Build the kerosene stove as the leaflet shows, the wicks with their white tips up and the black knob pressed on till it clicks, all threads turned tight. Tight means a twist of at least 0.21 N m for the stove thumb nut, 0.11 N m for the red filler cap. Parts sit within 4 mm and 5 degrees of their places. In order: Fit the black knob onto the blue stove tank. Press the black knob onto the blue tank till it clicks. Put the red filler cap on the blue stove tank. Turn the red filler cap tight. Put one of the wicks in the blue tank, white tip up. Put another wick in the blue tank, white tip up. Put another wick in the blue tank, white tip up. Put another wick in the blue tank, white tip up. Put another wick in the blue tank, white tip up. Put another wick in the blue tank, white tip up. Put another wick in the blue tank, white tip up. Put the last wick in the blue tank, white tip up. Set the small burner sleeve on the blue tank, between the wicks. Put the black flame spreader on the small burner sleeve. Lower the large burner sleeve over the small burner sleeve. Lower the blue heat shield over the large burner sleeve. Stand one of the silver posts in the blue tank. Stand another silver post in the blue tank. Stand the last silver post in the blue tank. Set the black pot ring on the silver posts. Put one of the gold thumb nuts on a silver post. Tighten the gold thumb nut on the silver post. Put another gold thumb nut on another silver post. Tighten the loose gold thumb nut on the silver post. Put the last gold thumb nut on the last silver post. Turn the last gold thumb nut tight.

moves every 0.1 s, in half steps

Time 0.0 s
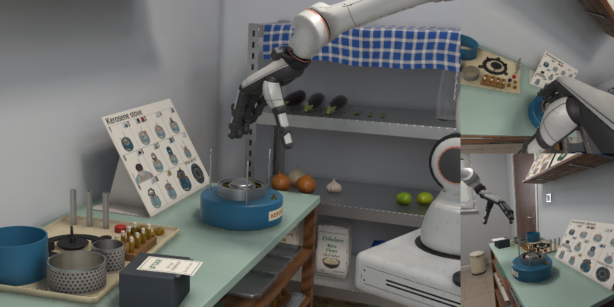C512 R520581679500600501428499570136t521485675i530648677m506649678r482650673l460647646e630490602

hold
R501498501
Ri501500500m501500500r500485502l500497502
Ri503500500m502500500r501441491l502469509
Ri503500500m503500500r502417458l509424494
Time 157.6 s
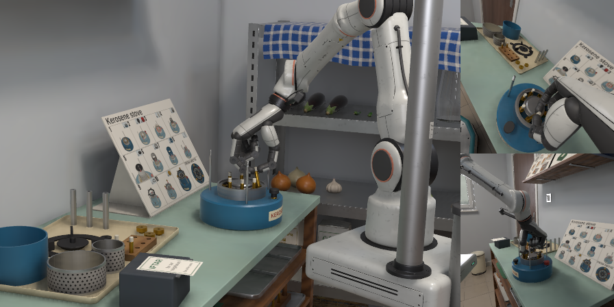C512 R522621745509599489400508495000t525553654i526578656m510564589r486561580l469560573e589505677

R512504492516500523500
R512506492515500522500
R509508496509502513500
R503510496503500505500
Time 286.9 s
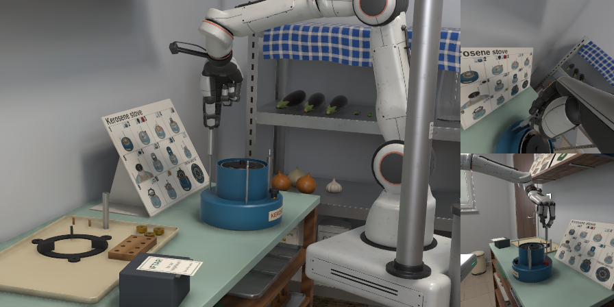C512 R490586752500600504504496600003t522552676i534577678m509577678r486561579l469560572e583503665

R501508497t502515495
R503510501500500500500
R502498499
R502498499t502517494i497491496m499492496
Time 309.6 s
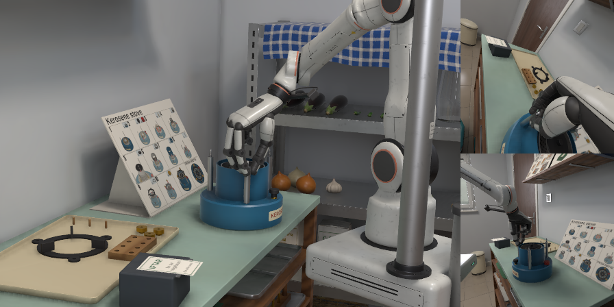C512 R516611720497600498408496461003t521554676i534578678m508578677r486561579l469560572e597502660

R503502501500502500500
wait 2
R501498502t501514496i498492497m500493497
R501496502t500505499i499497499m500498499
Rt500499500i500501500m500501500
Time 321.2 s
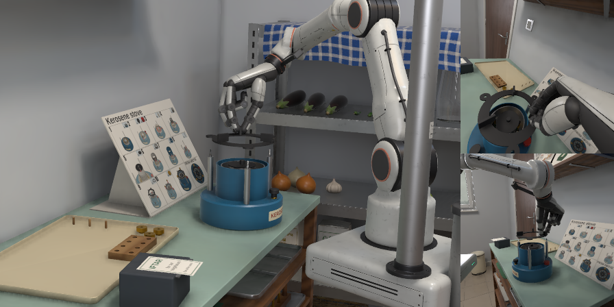C512 R511591761492596471401488488000t521557676i533578678m508577677r485561579l469560572e585511694

hold
R502506495
R503518492498500501500
R504520491
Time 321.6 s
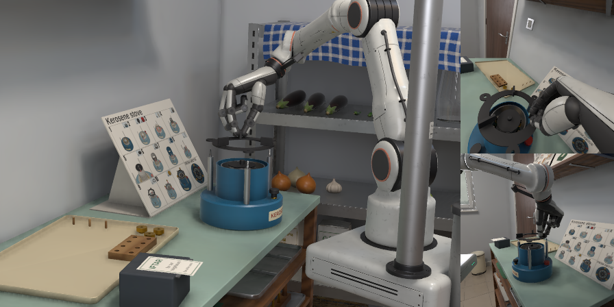C512 R511594760492595471402488488000t521557676i533578678m508577677r485561579l469560572e585512694

R504516494
R503506496497500499500
hold
R501496497498500501500
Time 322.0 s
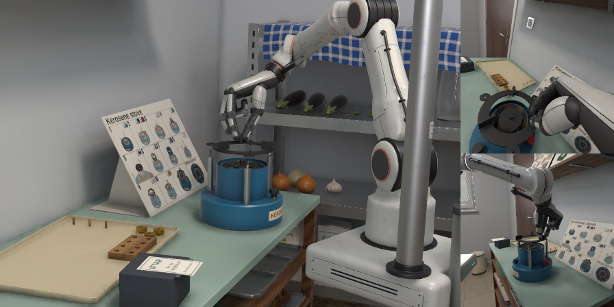C512 R512596759492595471401488488000t521557676i533578678m508577677r485561579l469560572e585512694

hold
hold
Rt501528488i498485493
hold
R501498497
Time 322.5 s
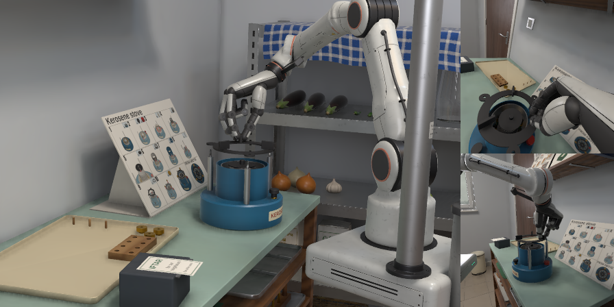C512 R512596759492595471402488488000t521556676i534578677m508578677r485561579l469560572e585512694

R501500497
hold
hold
hold
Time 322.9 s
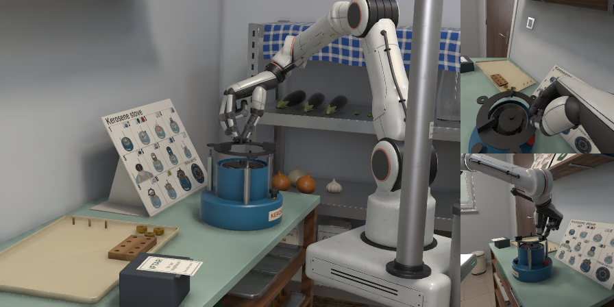C512 R511597759492595471402487488000t520556676i534577677m508578677r485561579l469560572e585512694

R502496499497506499500
R502496499496512500500
hold
hold
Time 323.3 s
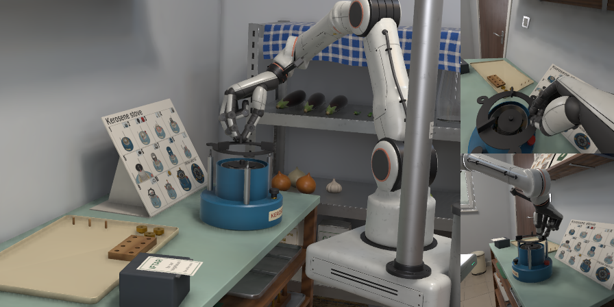C512 R511597759490595470401487493000t520556676i534577677m508578677r485561579l469560572e586511693

hold
R501498497
R501500497500502500500
R503504496
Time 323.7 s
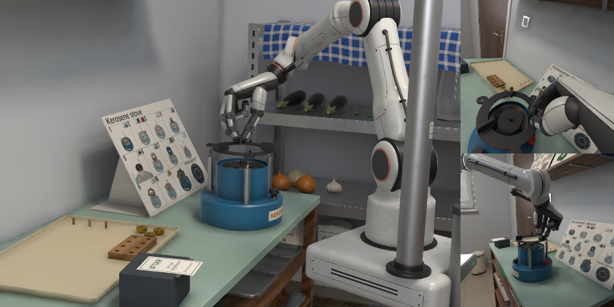C512 R511597759490595470401487494000t520556676i534577677m508578677r485561579l469560572e586511693

R503504496t503529488i497487495m500489495
R502502499
R500502500
R502502499
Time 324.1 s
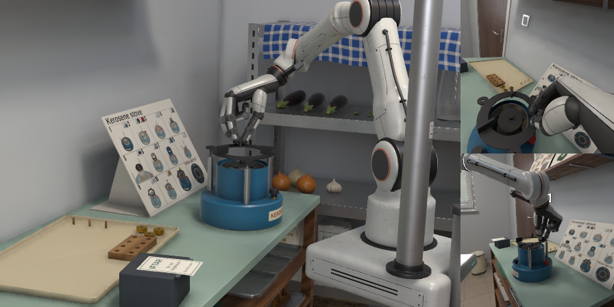C512 R511599759490595470401487494000t520556676i534577677m509578677r485561579l469560572e586511693

R502502499
R502500499
R501502497
R501502497
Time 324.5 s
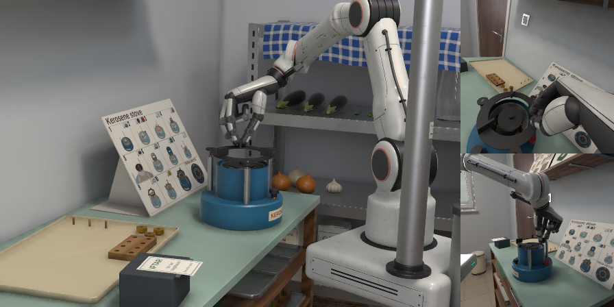C512 R511600759490595470401487494000t520556676i534577678m509578677r485561579l469560572e586511693

R502502499
R502502499
hold
hold
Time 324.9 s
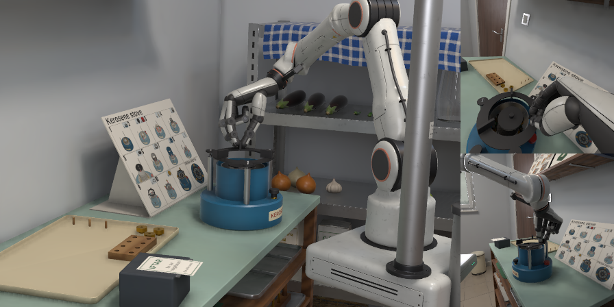C512 R511601759490595470401487494000t520556676i534577678m509578677r485561579l469560572e585511694

hold
hold
Rt504529488i496486494
R502500499
R502504499
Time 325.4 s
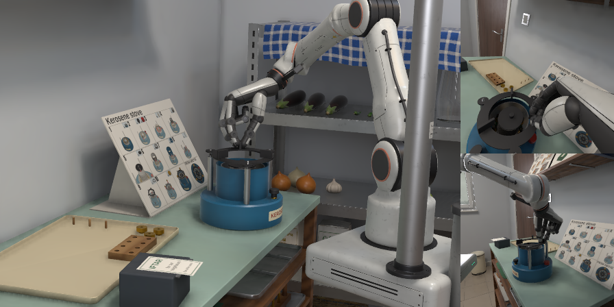C512 R511601759490595471401487494000t520556676i533578678m509578677r485561579l469560572e585511694

R504504498
R503502496
R502502499
R502502499
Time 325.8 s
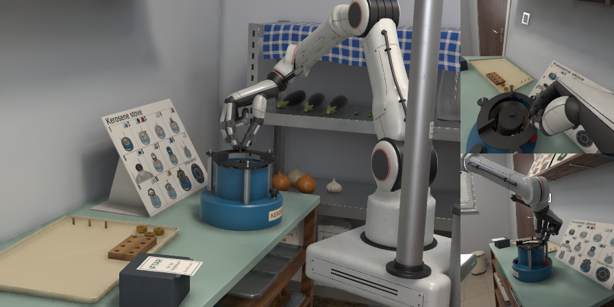C512 R511603759490595470401487494000t520556676i533578677m509578677r485561579l469560572e585512694

R502504499
R501504497
hold
R502496499
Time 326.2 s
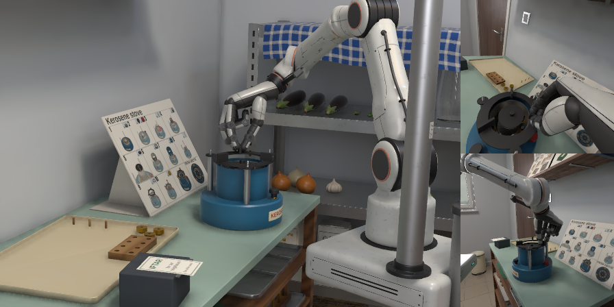C512 R511604759490595470401487494000t520557676i533578677m509578677r485561579l469560572e585512695

hold
hold
hold
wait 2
R501498497
